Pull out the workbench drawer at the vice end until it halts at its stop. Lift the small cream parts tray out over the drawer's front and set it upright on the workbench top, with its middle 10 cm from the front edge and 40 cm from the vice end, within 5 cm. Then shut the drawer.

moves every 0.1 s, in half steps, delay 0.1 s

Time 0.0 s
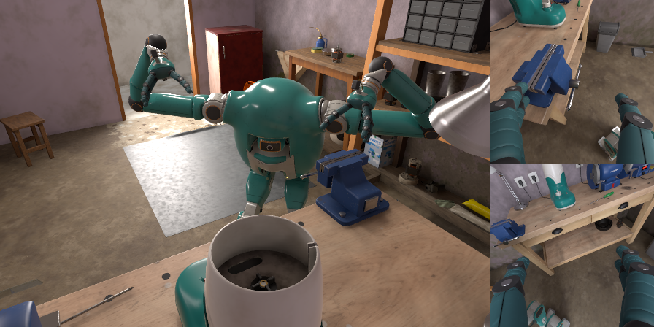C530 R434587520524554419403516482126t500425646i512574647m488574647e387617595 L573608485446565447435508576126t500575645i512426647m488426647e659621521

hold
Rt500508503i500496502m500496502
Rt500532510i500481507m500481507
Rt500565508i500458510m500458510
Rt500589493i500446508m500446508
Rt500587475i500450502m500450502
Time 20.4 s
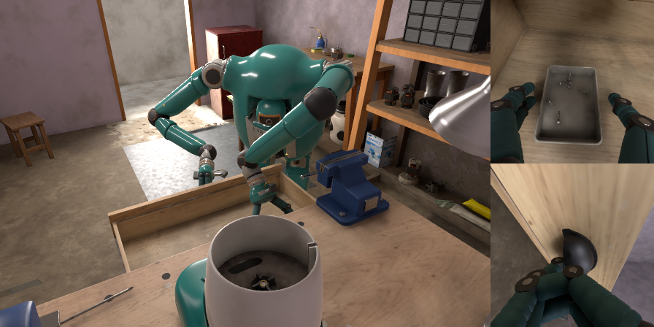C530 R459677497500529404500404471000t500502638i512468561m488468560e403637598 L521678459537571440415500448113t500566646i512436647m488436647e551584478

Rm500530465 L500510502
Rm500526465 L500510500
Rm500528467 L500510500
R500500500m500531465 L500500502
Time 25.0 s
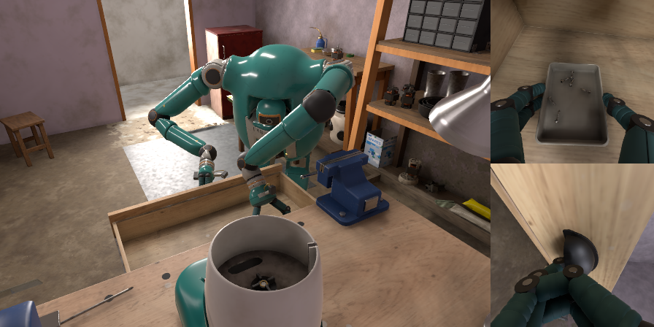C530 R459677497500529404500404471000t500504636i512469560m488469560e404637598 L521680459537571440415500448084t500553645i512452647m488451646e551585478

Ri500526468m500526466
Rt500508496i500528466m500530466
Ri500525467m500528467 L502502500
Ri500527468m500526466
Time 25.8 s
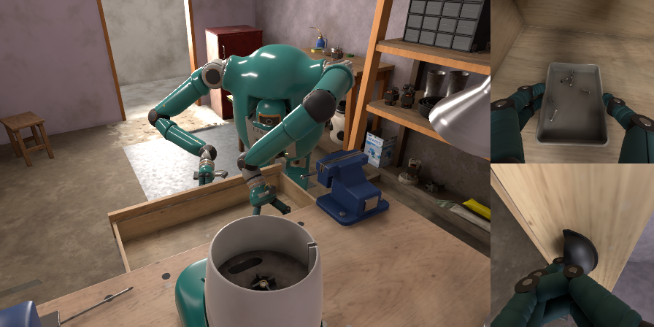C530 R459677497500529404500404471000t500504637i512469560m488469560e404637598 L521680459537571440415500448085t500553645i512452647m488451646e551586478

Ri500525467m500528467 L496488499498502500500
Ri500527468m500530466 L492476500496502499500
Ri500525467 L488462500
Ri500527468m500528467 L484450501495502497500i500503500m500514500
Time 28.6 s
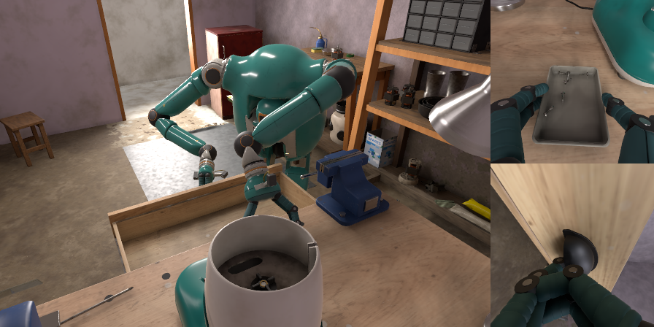C530 R459677497500529404500404471000t500504637i512469560m488469559e404637598 L516638404527567431407500464082t500552645i512457647m488450647e561569477

Ri500529467m500530466
Ri500527468m500529466
Ri500529467m500528467 L500500502
Rt500509494i500527468m500530466 L500504502
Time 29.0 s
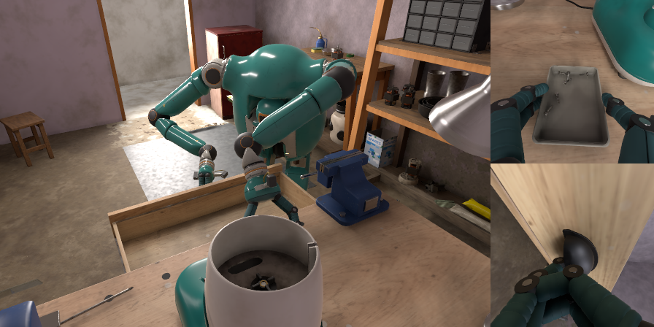C530 R459677497500529404500404471000t500504637i512469560m488469559e404637598 L516638405527566430407500464082t500552645i512457647m488450647e561569477

Ri500529467m500528467 L500508500
Ri500527468m500527467 L500510500
Ri500525467m500530466 L500508502
Ri500528466m500528467 L500510502
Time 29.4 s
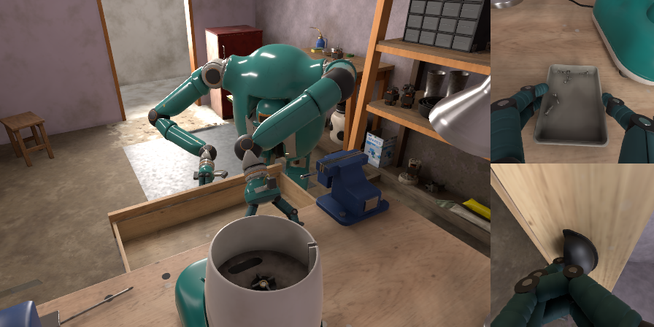C530 R459677497500529404500404471000t500504636i512469560m488469559e404637598 L516640404527566430407500464082t500552645i512457647m488450647e561570476

R500500500i500526468m500526466 L500498500
Ri500529467m500529466 L500498502
Rt500508496i500527468m500528467
Ri500529467m500530466 L500500500
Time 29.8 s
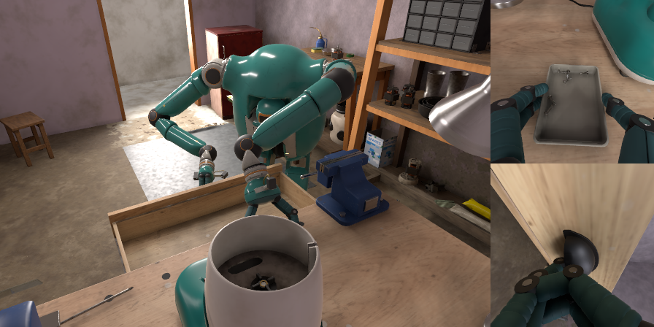C530 R459677497500529404500404471000t500505636i512469560m488469559e404637598 L516640405527566430407500464082t500552645i512457646m488450647e561570476

Rt500507497i500527468m500528468
Ri500529467m500527467
Ri500527468m500530466 Lm500514499
Ri500525467m500529466 Lt500494500i500501500m500506500
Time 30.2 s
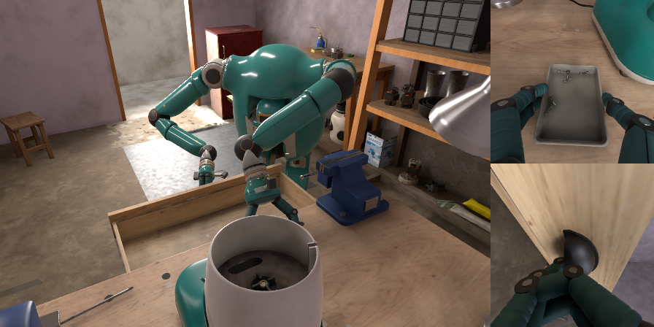C530 R459677497500529404500404471000t500505636i512469560m488469559e404637598 L516640405527566430407500464082t500552645i512457646m488450647e561570476

Ri500528467m500528468 Lt500501500i500499500m500499500
Ri500526468m500526466 Lt500502500i500498500m500498500
Ri500529467m500529466 Lt500503500i500497500m500498500
Rt500507497i500527468m500528468 Lt500504500i500495500m500497500
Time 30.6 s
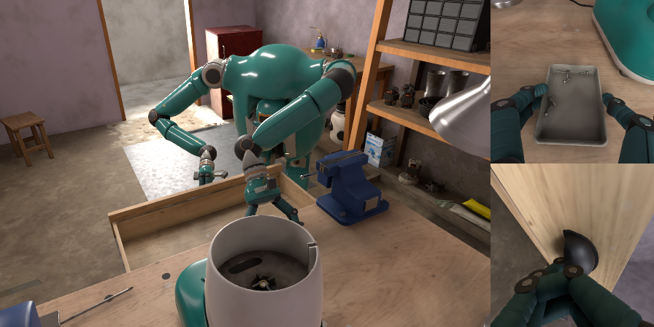C530 R459677497500529404500404471000t500505636i512469560m488469559e404637598 L516640405527566430407500464085t500554645i512456646m488448647e561570476

Ri500529467m500530467 Lt500507500i500485500m500492500
Ri500527468m500529466 Lt500513500i500479500m500484500
Ri500529467m500528468 Lt500513501i500479500
Ri500527468m500526466 Li500485500m500489500
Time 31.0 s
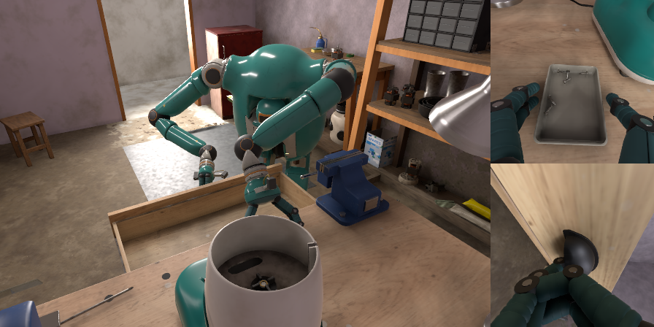C530 R459677497500529404500404471000t500505637i512469560m488469559e404637598 L516640405527566430407500464109t500564645i512440647m488437647e561570476

Ri500525467m500530467 Lt500506500i500493500
Ri500528467m500528468 Lt500504499m500498500
Rt500507496i500527468m500527468 Lt500502499
Ri500529467m500530467
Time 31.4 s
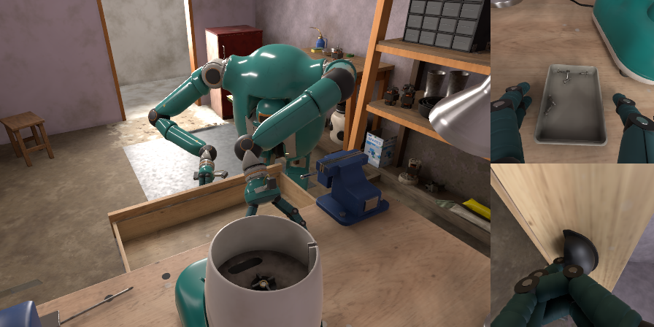C530 R459677497500529404500404471000t500505637i512469560m488469559e404637598 L516640405527566430407500464126t500572645i512429647m488429647e561570476

Ri500527468m500529466
Ri500529467m500528468
Ri500527468m500526467
Ri500526468m500530467
Ri500529467m500528468
Ri500527468m500526467
Ri500529467m500530467
Ri500527468m500528468
Ri500526468m500527468
Ri500529467m500530467 L499488504
Ri500527468m500529467 L496472511
Ri500529467m500528468 L494452520
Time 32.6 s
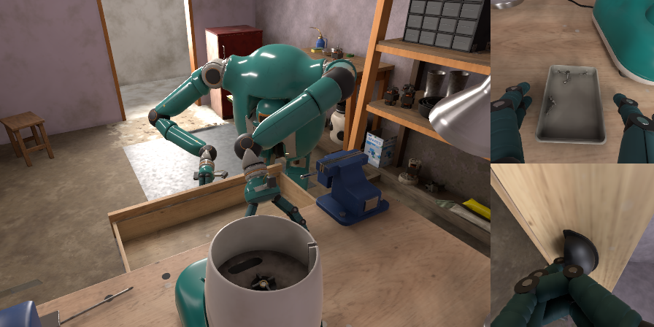C530 R459677497500529404500404471000t500505636i512469560m488469558e404637598 L516637406527566430407500464126t500572645i512429647m488430647e562568477

Ri500527468m500526467 L489442527
Ri500526468m500530467 L485432538
Ri500529467m500528468 L480426551
Ri500527468m500527468 L477422558
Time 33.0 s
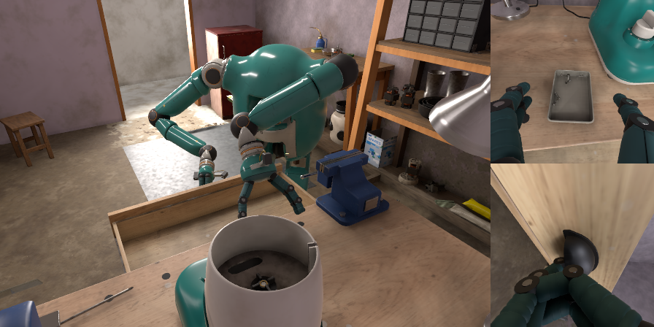C530 R459677497500529404500404471000t500505636i512469560m488469558e404637598 L512623413527566430407500464126t500572645i512429647m488430647e563559479

Ri500529467m500530467 L478424560500500500500
Rt500506497i500527468m500529467 L482434551
Ri500526468m500528468 L486450540
Ri500529467m500526467 L490470522
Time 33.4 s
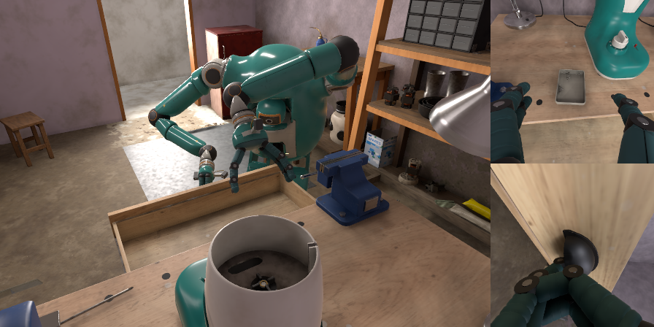C530 R459677497500529404500404471000t500505636i512469560m488469558e404637598 L508609424527566430407500464126t500572645i512429647m488430647e563550483

Ri500527468m500530467 L496488509
Ri500529467m500528468
Ri500528467m500526467
Ri500526468m500530467
R503500495i500529467m500528468
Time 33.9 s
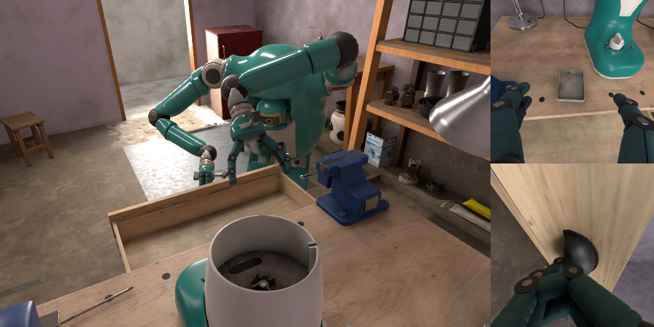C530 R459677497500529404500404471000t500505636i512469560m488469558e404637598 L508607426527566430407500464126t500572645i512429647m488430647e563549483

R509502484i500527468m500526467
R516502470i500524467m500530467
R526500456i500528467m500528468
R533498442i500527468m500526467
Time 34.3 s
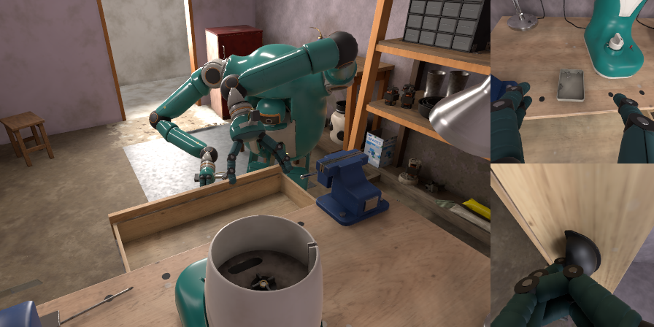C530 R461678494499529404500404471000t500507634i512469560m488469558e405639596 L508607426527566430407500464126t500572645i512429647m488430647e563549483

R539498431i500529467m500530467
R545498419i500527468m500528468e533530422
R551498410t500504500i500526468m500527468e539528412
R553496403i500529467m500530467e546524409
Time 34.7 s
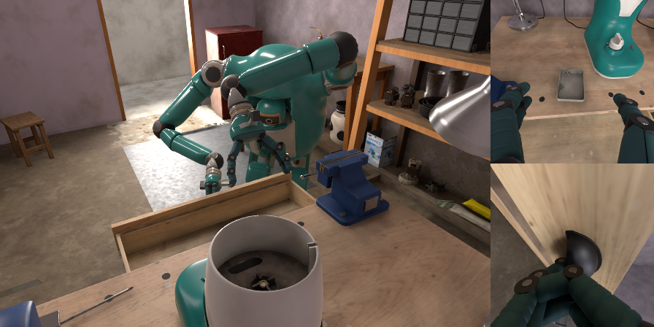C530 R469678477499529404500404471000t500507633i512469560m488469558e413647580 L508607426527566430407500464126t500572645i512429647m488430647e563549483

R555496401i500527468m500529467e550520408
R555496401i500526468m500528468e555514409
R555496401t500504501i500529467m500525467e557510411
R555496401i500528467m500530467e560504414
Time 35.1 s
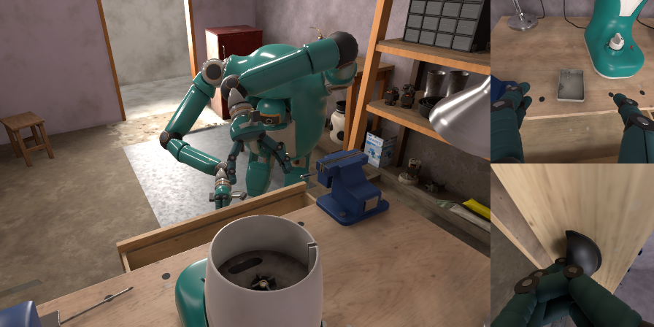C530 R479678458499529404500404471000t500507634i512469560m488469558e424650562 L508607426527566430407500464126t500572645i512429647m488430647e563549483

R555498401i500527468m500528469e564498415
R555496401t500503501i500524467m500527468e566490417
R555496401i500529467m500530467e571486420
R553496401i500527469m500529467e574482423
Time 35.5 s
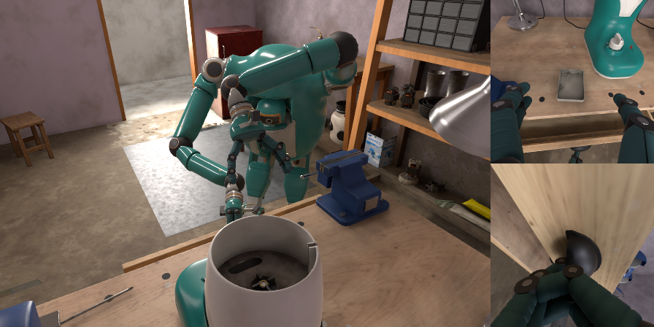C530 R489678441499529404500404471000t500507634i512469560m488469558e434650550 L508607426527566430407500464126t500572645i512429647m488430647e563549483

R551498404i500526468m500528469e579476426
R549498412i500529467m500525467e576474433
R543496422i500528467m500530467e574472442
R537496433i500527469m500528469e568472453
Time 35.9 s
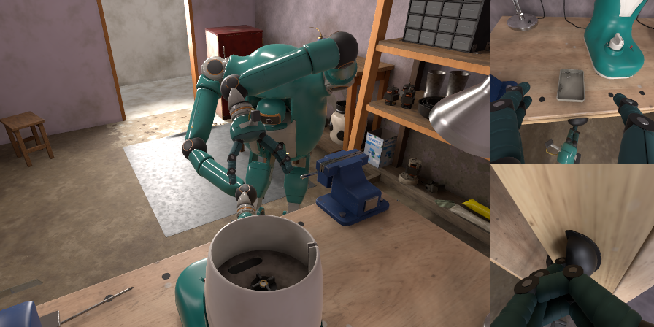C530 R499678421499529404500404471000t500507634i512469559m488469558e453645533 L508607426527566430407500464126t500572645i512429647m488430647e563549483

R531496444i500524467m500527468e559472461
R523498463i500529467m500530467e541478473
R512498481i500527469m500529467
Ri500526468m500528469
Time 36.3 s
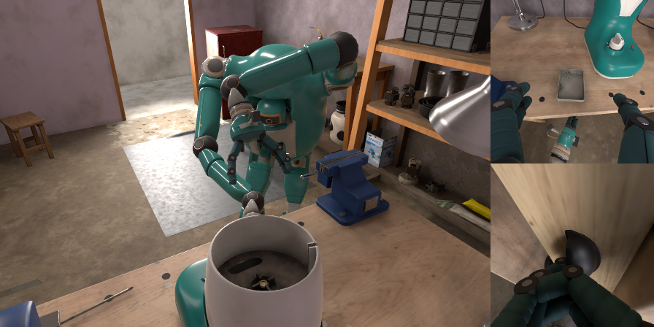C530 R503678414500529404500404471000t500507635i512469559m488469558e461641529 L508607426527566430407500464126t500572645i512429647m488430647e563549483

Ri500529467m500525467
Ri500528467m500530467
R507498492i500527469m500528469
R508498488i500524468m500527468
R511498483i500529468m500530467
R511498483i500527469m500529467
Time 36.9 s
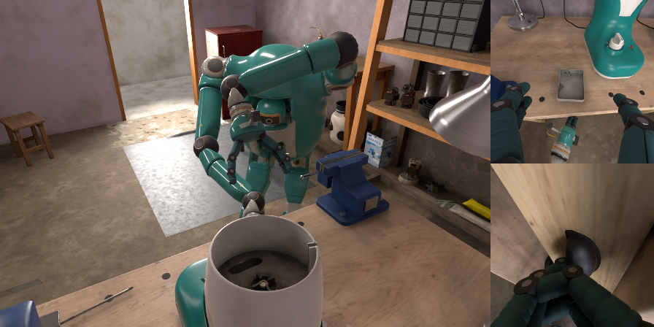C530 R503678413500529404500404471000t500507635i512469559m488469558e463640527 L508607426527566430407500464126t500572645i512429647m488430647e563549483

R511498483i500526469m500528469
R511498483i500529468m500525467
R511498483i500528467m500530467
R512496481i500527469m500528469
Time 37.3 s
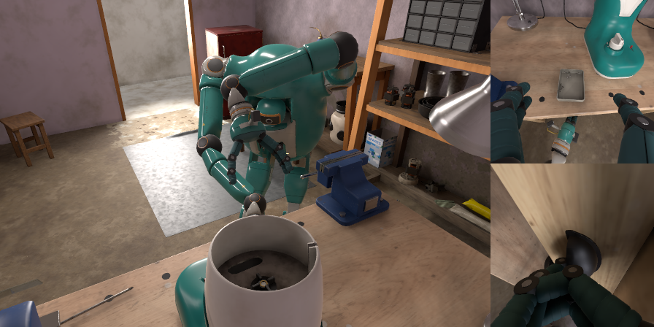C530 R504678411499530404500404470000t500508633i512469559m488469558e466639526 L508607426527566430407500464126t500572645i512429647m488430647e563549483

R500500500500500500500t500503501i500524468m500527468
Rt500503501i500529468m500530467
Rt500503501i500527469m500529467
Rt500503500i500526469m500528469
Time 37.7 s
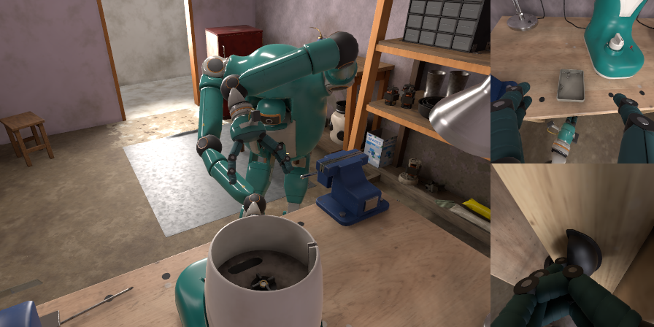C530 R504679411499529404500404471000t500507635i512469559m488469558e465640527 L508607426527566430407500464126t500572645i512429647m488430647e563549483

R504500497i500529468m500525467
Ri500528467m500530467
R502502500i500527469m500528469
R497506507i500524468m500527468
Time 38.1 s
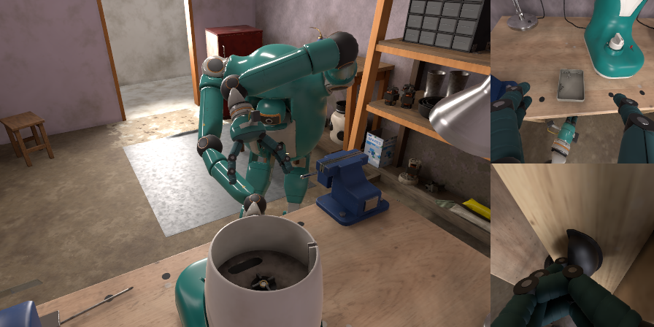C530 R504678411499529404500404471000t500507635i512469559m488469558e465640527 L508607426527566430407500464126t500572645i512429647m488430647e563549483

R496514509i500529468m500530467
R495526507t500499497i500527469m500529467
R496530509t500497495i500526469m500528469
R490524519t500496495i500529468m500525467
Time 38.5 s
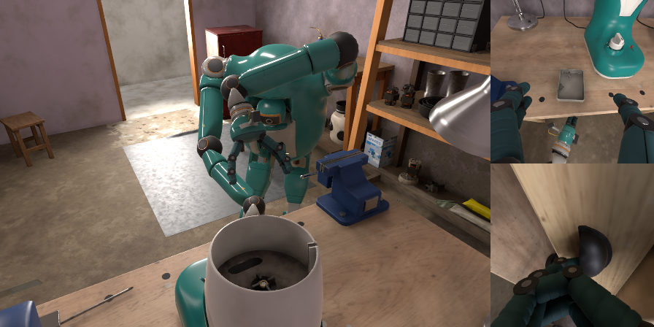C530 R503682413499530404500404470000t500505635i512469559m488469558e465641528 L508607426527566430407500464126t500572645i512429647m488430647e563549483

R478514533t500497496i500527469m500530468
R468502552t500494501i500525468m500528469
R461494567t500499500i500527470e416524546
R455490577
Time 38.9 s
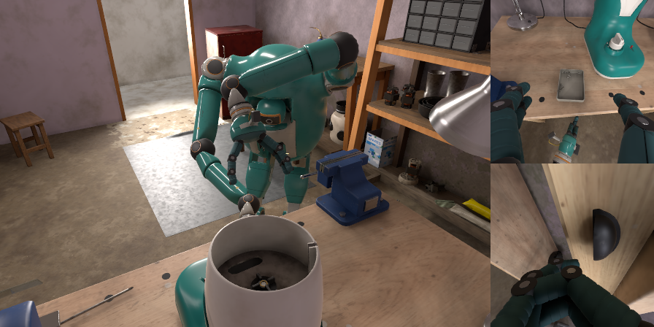C530 R497684423499530405500405470000t500500632i512468558m488468557e453647536 L508607426527566430407500464126t500572645i512429647m488430647e563549483

R454490575
R459490568
R465490556
R472494543
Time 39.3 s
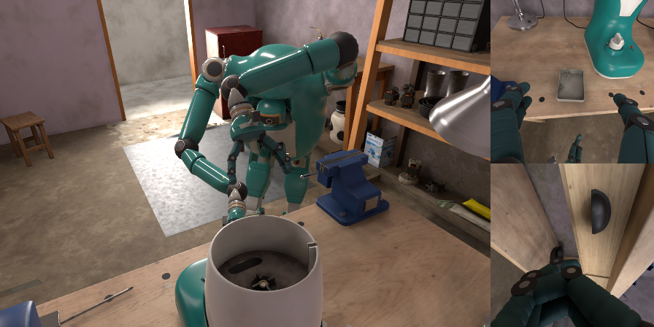C530 R489682437499530405500405470000t500501631i512468558m488468557e440650545 L508607426527566430407500464126t500572645i512429647m488430647e563549483

R483496528
R493498514500500500500
hold
hold
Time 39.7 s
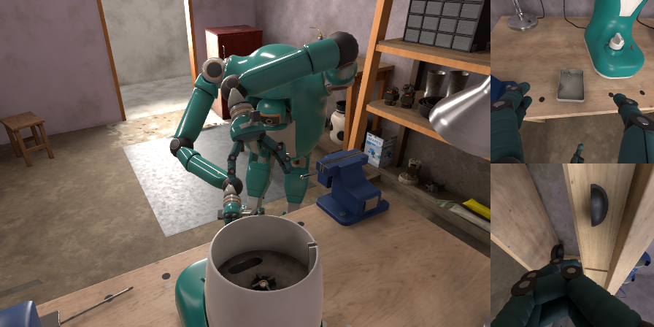C530 R485681442499530405500405470000t500501631i512468558m488468557e434651551 L508607426527566430407500464126t500572645i512429647m488430647e563549483

hold
hold
hold
hold
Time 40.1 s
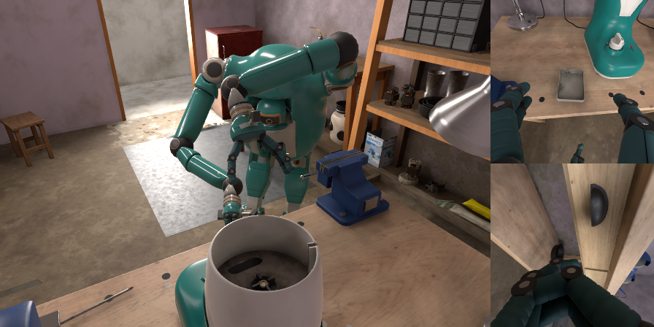C530 R485681442499530405500405470000t500501631i512468558m488468557e434651551 L508607426527566430407500464126t500572645i512429647m488430647e563549483

hold
hold
hold
hold
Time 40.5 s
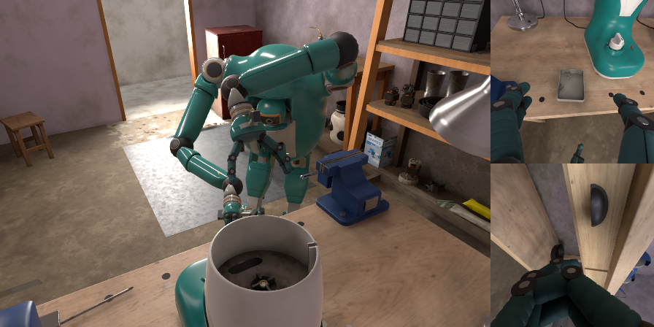C530 R485681442499530405500405470000t500501631i512468558m488468557e434651551 L508607426527566430407500464126t500572645i512429647m488430647e563549483

done
